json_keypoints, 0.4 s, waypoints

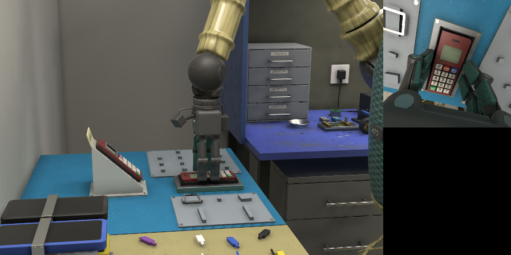R 589 -54 38, 0 0 -100, 3 -100 0, 59. Camera 754 1124 440, -11 -96 -25, -99 11 0
{"arm": {"points": [588.5, -53.3, 158.4, 587.6, -14.5, 38.2, 589.5, -93.3, 38.6]}}

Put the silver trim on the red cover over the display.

{"arm": {"points": [607.7, -19.0, 182.2, 607.1, 15.4, 62.1, 608.9, -54.4, 62.4]}}
